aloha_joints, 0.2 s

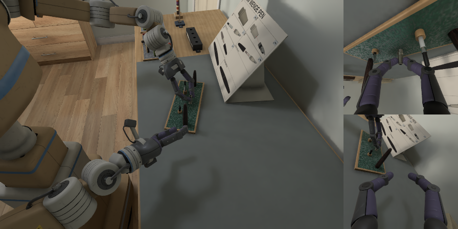R joints 34 17 -36 85 -25 -13 83, 575 -27 112, 67 72 -21, 65 -41 64, 33, tips 0 -25 146, 0 24 146. L joints 68 27 -58 63 -58 -20 -21, 610 192 47, 49 -35 -80, 58 81 0, 8, tips 0 12 147, 0 -12 148. Torso joints 459. Base. Camera 598 -392 560, -7 69 -72, 100 5 -5
[1.182, 0.469, -1.018, 1.091, -1.012, -0.348, -0.363, 0.06, 0.000, 0.012, 0.147, 0.000, -0.012, 0.148, 0.600, 0.294, -0.626, 1.476, -0.440, -0.219, 1.457, 0.26, 0.000, -0.025, 0.146, 0.000, 0.024, 0.146, 0.459, 0.000, 0.000, 0.000]

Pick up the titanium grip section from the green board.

[1.184, 0.466, -1.019, 1.083, -1.012, -0.342, -0.370, 0.00, 0.000, -0.002, 0.139, 0.000, 0.011, 0.135, 0.600, 0.294, -0.626, 1.476, -0.440, -0.218, 1.457, 0.26, 0.000, -0.025, 0.146, 0.000, 0.025, 0.146, 0.459, 0.000, 0.000, 0.000]
